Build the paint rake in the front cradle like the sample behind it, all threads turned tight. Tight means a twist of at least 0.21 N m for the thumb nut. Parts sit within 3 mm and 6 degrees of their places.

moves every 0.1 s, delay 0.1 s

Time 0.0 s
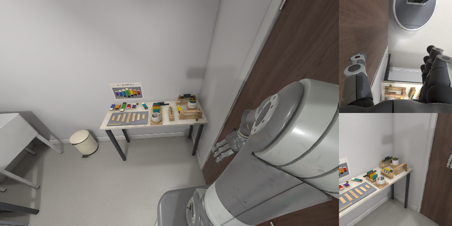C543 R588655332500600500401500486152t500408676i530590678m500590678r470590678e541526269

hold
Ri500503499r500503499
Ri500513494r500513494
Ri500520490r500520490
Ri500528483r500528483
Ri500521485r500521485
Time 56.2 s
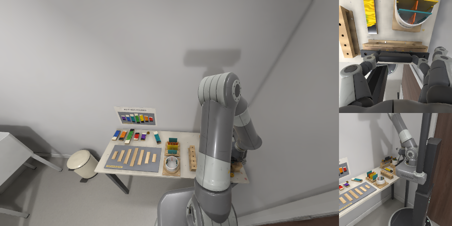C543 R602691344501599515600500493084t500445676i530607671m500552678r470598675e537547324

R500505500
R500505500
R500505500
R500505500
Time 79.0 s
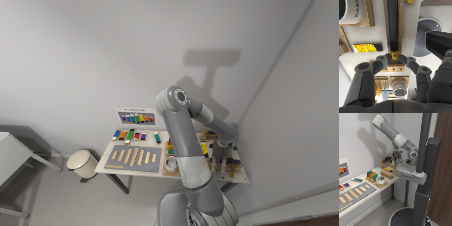C543 R579693345499600500509500400016t500479676i530625657m500519678r470624657e506559331

R501503500500443499500
R501507500500446500500
R501507501500483500500
R500505499500530500500
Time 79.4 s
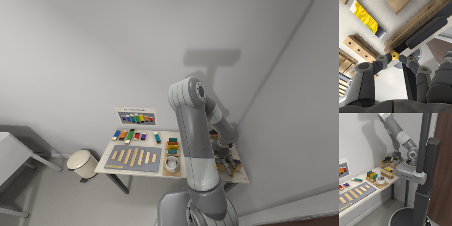C543 R579695345500600500575500434016t500479676i530625657m500519678r470624657e516552327

R498504498499553500500
R499504499499559500500
R500504500499559500500
R500503499499558500500
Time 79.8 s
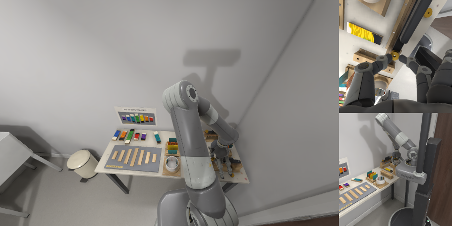C543 R579695345499600500522500403016t500480675i530625657m500519678r470624657e508559331

R499503499499557499500
R499504500499556499500
R499503500499555500500t500499501
R500503500500555500500
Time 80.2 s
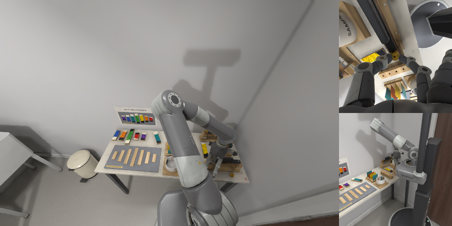C543 R578695345500600500441500420016t500480675i530625657m500519678r470624657e496572336

R500503500500544500500
R499503500499522501500
R499503500500507501500
Rt500499501
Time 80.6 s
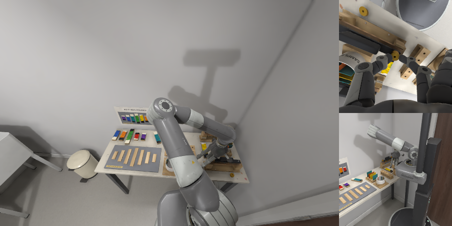C543 R578695346500600500406500467016t500480675i530625657m500519678r470624657e490581339

R499503499t500499502
Rm500499500
R500501499499490501500
R500496499499468500500
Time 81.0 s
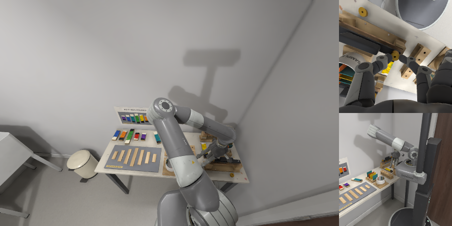C543 R578695346500600501405500468016t500480676i530625657m500519678r470624657e490581339

R500493499500451500500t500499501
R500495500500446501500t500499500
R501498499500445500500t500500499
R502499500500444500500t500501499
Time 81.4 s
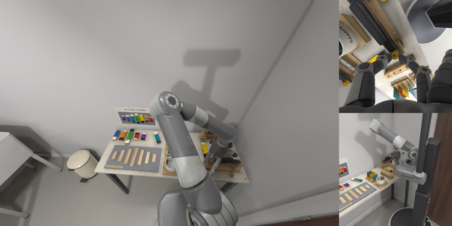C543 R578693345500600500444500417016t500478677i530625657m500518678r470624657e497570335

R501499500500443500500
R501500501500443500500
R502501500500443500500
R501504500500443500500
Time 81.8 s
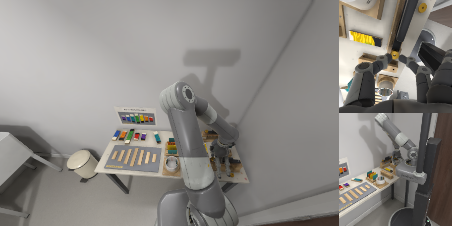C543 R579693345500600500539500408016t500479676i530625657m500518678r470624657e512554328

R501507501500458500500
R500506500500502500500
R499504499500542500500
R499504499500557499500
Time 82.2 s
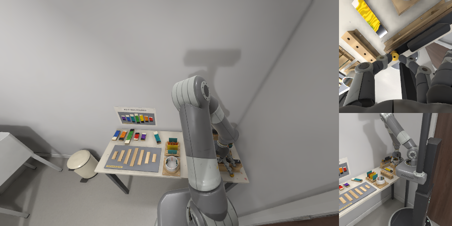C543 R579695346499600500571500429015t500479676i530625657m500518678r470624657e516552327

R500503499499559499500
R499503499499558500500t500499500
R499503500500557500500
R500503500500557500500
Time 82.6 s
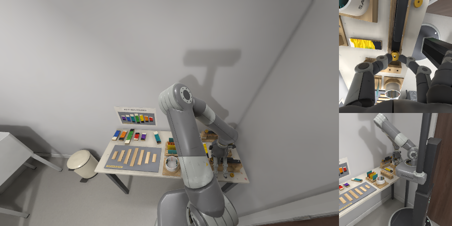C543 R579695345500600500492500400015t500480676i530625657m500518678r470624657e504562333

R500503500499557500500
R499501500499555500500t500499501
R499500500500551500500
R500497500500517500500t500499501
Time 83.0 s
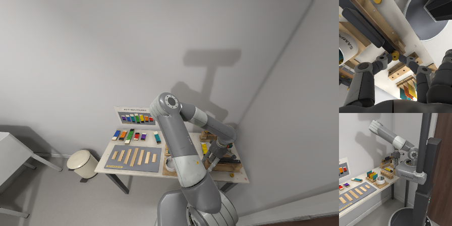C543 R578695345500600500420500440015t500480675i530625657m500518678r470624657e494575337

R501494499500473500500
R502494499500451501500
R501497499500446500500
R501499500500444500500t500501500
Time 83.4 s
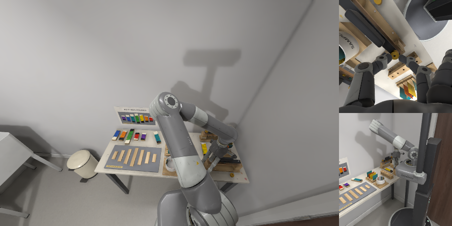C543 R578693345500600500434500425017t500478676i530625657m500518678r470624657e496571336

R501499500500443500500
R502499500500443500500
R501500500500443500500
R501503501500443500500
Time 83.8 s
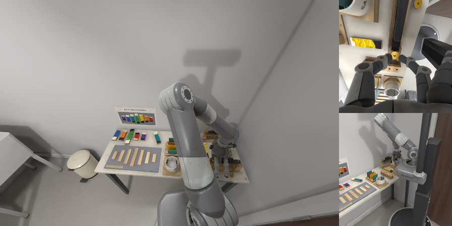C543 R579693345500600500516500401016t500479676i530625657m500518678r470624657e507558330

R501507501500443500500
R501507500500474500500
R499505499500522500500
R498504499500551499500
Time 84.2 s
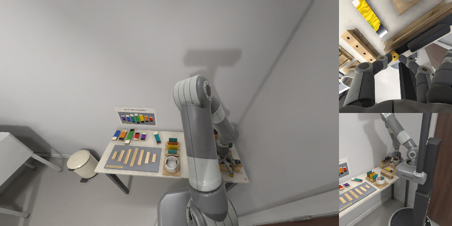C543 R579695346499600500572500430016t500479676i530625657m500518678r470624657e516552328

R499503499500559499500
R500503499499559500500t500499500
R500503500499557500500
R499503500499557500500
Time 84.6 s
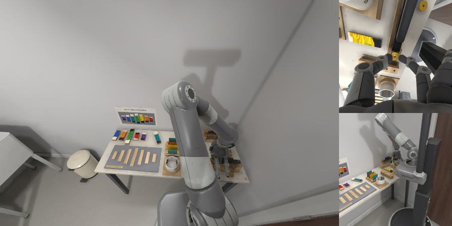C543 R579695345500600500505500400015t500480675i530625657m500518678r470624657e507560332

R499503500500557500500t500499501
R500502500500556500500
R500501500499555500500
R500499500499540500500
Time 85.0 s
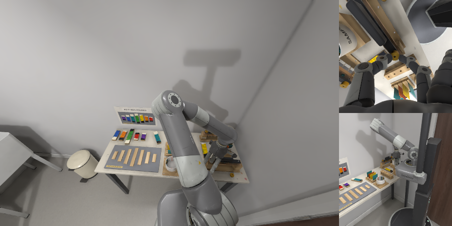C543 R578695346500600500428500431016t500480675i530625657m500519678r470624657e496572337

R500495499500498500500t500499501
R501493499500462500500
R501495499500448500500
R501498500500445500500t500501500
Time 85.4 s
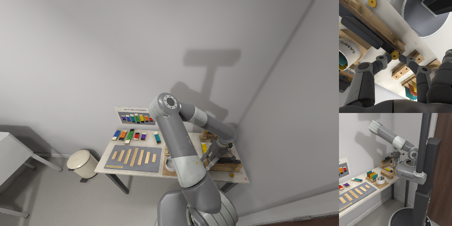C543 R578693345500600500432500426017t500478676i530625657m500518678r470624657e497569335

R501500500500444500500
R502500500500443500500
R501500500500442500500
R501500500500443500500
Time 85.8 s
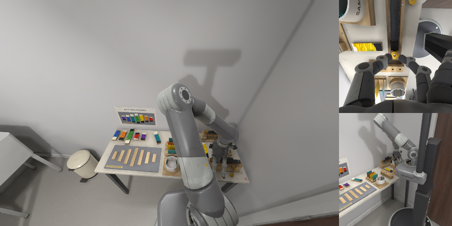C543 R579693345500600500513500401016t500479676i530625657m500518678r470624657e509556329

R501504500500443500500
R501507501500451500500
R500506501500492500500
R498504499500536500500
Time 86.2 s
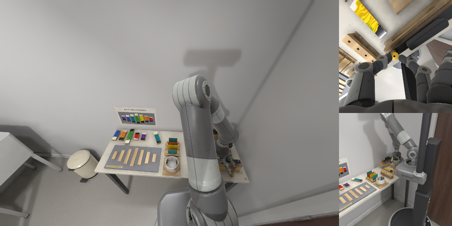C543 R579695346500600500576500435016t500479676i530625657m500518678r470624657e519550326

R498504499500556500500
R500504500499560500500t500499500
R500503500499560500500
R499503499499559499500
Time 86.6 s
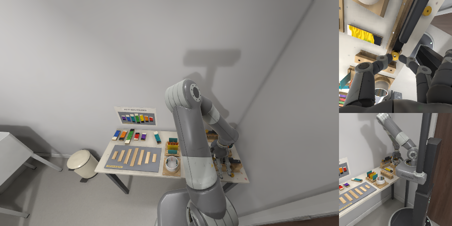C543 R579695345499600500518500402015t500480675i530625657m500518678r470624657e510557331

R499503499499558499500
R500503500500557500500
R500503500500557500500t500499501
R500503500499555500500
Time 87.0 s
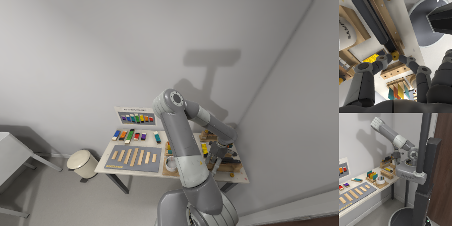C543 R578695346500600500436500423016t500480675i530625657m500519678r470624657e498570336

R500503500499537500500
R500503500500515500500
Rt500498502
hold
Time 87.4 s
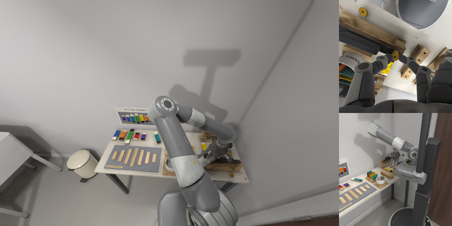C543 R578696346501600500405501468016t500480675i530625657m500519678r470624657e492579338

R499502500500499501500
R500498499500482501500t500497502
R501494498499460501500
R501494499500448500500t500498501
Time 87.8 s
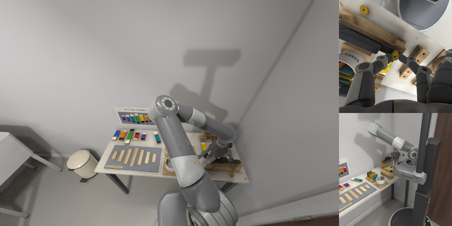C543 R578695345500600500410500457016t500479676i530625657m500519678r470624657e493576337

R501496500500445500500t500500499e523466485
R501498500500445500500t500501499e525469486
R501499500500444500500
R501500500500443500500t500501499
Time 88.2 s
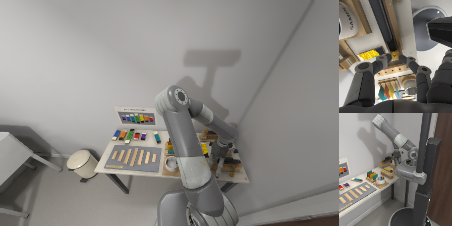C543 R579693345500600500482500402017t500478676i530625657m500518678r470624657e506559330

R501500500500443500500
R501502500500443500500
R501506501500443500500
R500507501500474500500
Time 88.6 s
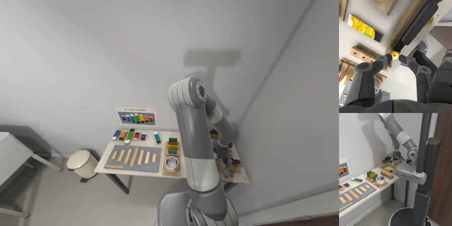C543 R579694345500600500557500418016t500479676i530625657m500518678r470624657e516551326

R499505500500522500500
R498504499500550500500
R499503499500558500500
R500502500500560500500t500499501
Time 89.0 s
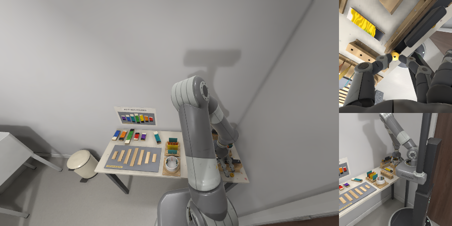C543 R579695345500600500537500407015t500480675i530625657m500519678r470624657e513555329

R500503500499560500500
R500502500499559500500t500499502
R500502500499557499500
R500502500499556500500
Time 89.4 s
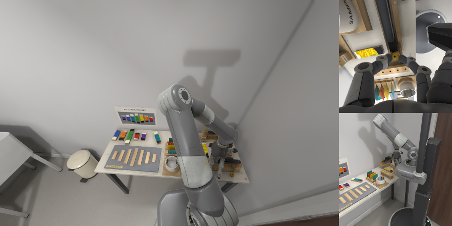C543 R579695345499600500460500408015t500480675i530625657m500519678r470624657e503564334

R499501500500556500500t500498501
R500499500500535500500
R500495499500491500500
R501493499500458500500
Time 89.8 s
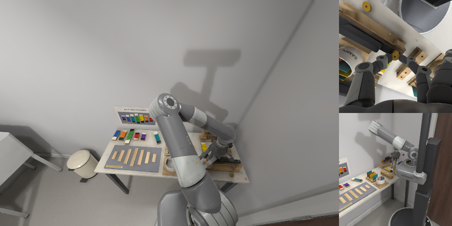C543 R578695345500600500410500457016t500479676i530625657m500518678r470624657e494575337

R502495499500446500500
R501499500500444500500t500501499
R500500500500444500500
R501499500500443500500
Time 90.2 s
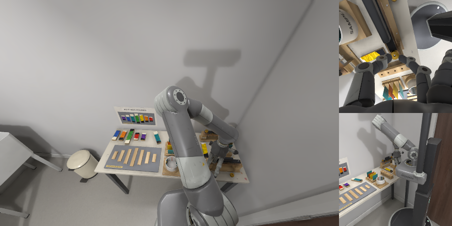C543 R579693345500600500474500403016t500479676i530625657m500518678r470624657e505559330

R501499500500443500500
R501501500500443500500
R501505500500443500500
R501507501500458500500
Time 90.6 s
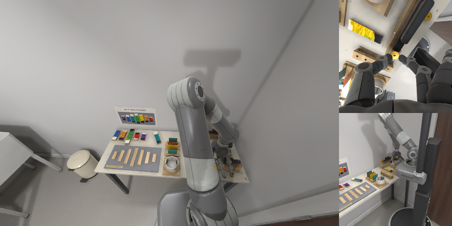C543 R579694345500600500559500419016t500480676i530625657m500518678r470624657e519550325

R500506500500502500500
R499504499500542500500
R499503499499557499500
R499503500499559500500t500499501
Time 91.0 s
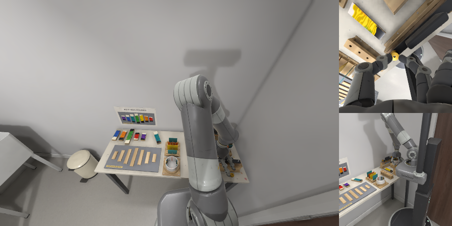C543 R579695345500600500545500411015t500480675i530625657m500518678r470624657e514554329

R500503500500560500500
R500503500500559499500
R499503500499558500500
R499502500499557500500t500498502
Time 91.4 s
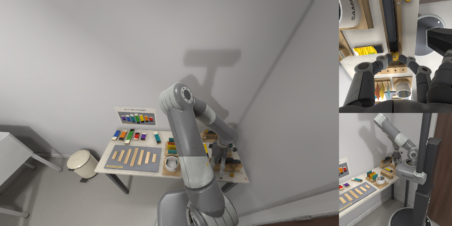C543 R579695345500600500469500405015t500480675i530625657m500519678r470624657e504562333

R500501500500557500500
R500500500500549500500
R500497500500509500500t500498501e498501499
R501494500500467500500t500498501
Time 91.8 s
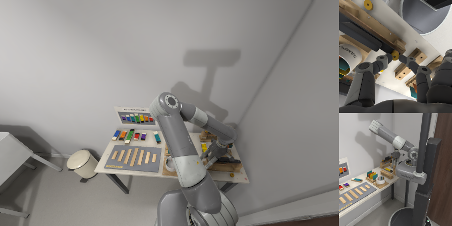C543 R578695345500600500410500457016t500480676i530625657m500518678r470624657e494574337

R502494499500448501500
R501497499500443500500t500500499
R500499500500442500500t500501499
R501500500500443500500
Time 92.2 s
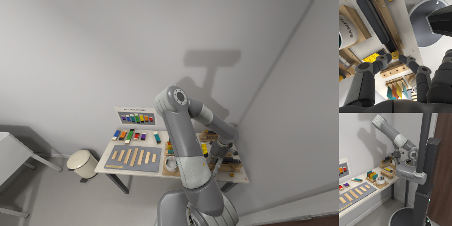C543 R578693345500600500467500406017t500478676i530625657m500518678r470624657e506559330

R502500500500443500500
R501500500500443500500
R501503500500443500500
R501507501500448500500
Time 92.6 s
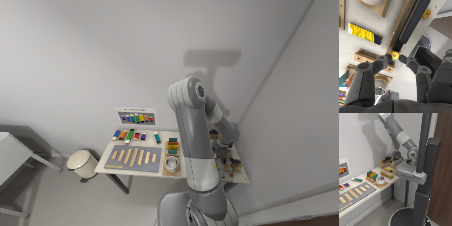C543 R579693345500600500543500410016t500479676i530625657m500518678r470624657e515551326

R500507501500488500500
R499504500500533500500
R498503499500554499500
R499503499500560499500
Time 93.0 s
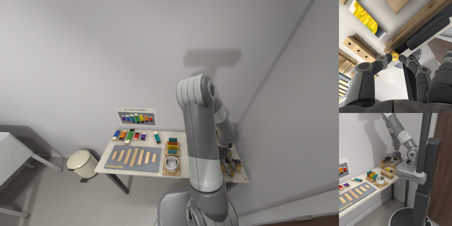C543 R579695346499600500560500420015t500480676i530625657m500518678r470624657e519550326

R500503499500560500500
R500503500499559500500t500499501
R499503500499558500500
R499503500500557500500
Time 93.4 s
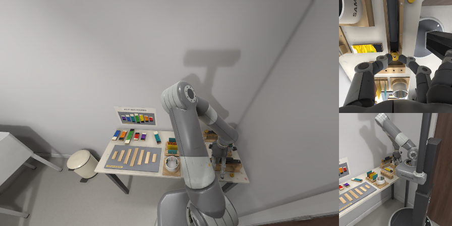C543 R579695345500600500476500403015t500480675i530625657m500518678r470624657e507560332

R500502500500557500500t500498501
R500502500499556500500
R500503500499540500500
R500502500500517500500
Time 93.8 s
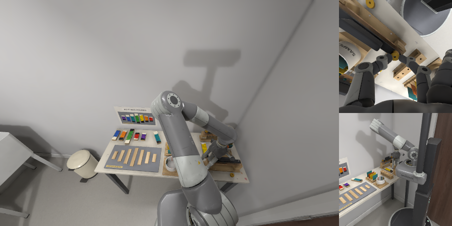C543 R578695346500600500408500461016t500480676i530625657m500519678r470624657e494575337

hold
hold
R500497499500476500500t500498501
R501493499500451500500
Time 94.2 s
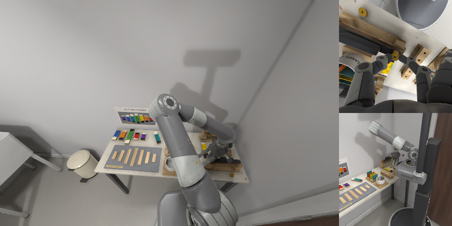C543 R578695345500600500407500463016t500479676i530625657m500519678r470624657e495573336

R501494499500444501500t500499501e525464486
R501497500500443500500t500501500e527467486
R501499501500442500500
R501499500500443500500
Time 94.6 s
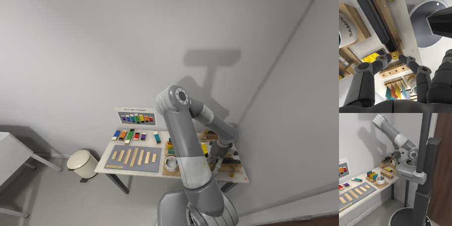C543 R578694345500600500459500409017t500478677i530625657m500518678r470624657e504561332

R501499500500443500500
R501501500500443500500
R501504500500443500500
R501507500500451500500
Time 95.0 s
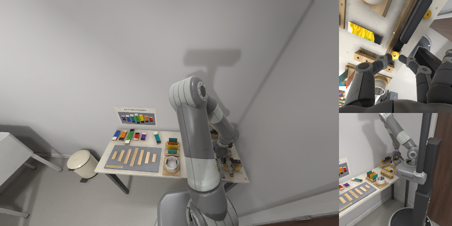C543 R579694345500600500545500411016t500479676i530625657m500518678r470624657e517551326

R500506500500492500500
R499504500500536500500
R498504499500556499500
R500504499499560499500
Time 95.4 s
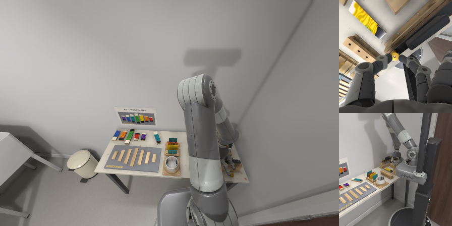C543 R579696346499600500559500419016t500480676i530625657m500518678r470624657e520550326

R500503499499560500500
R499503500500559500500
R499503500500558500500
R500503500499557500500
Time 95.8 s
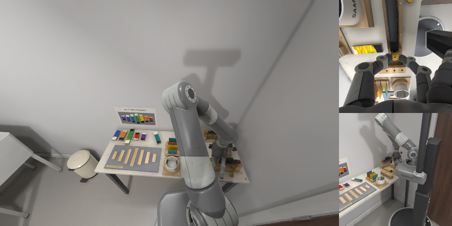C543 R579696345500600500474500404016t500480676i530625657m500519678r470624657e507560332

R500502500499557500500t500499500
R500500500500553500500
R500497500500517500500
R500493499500472500500t500499501
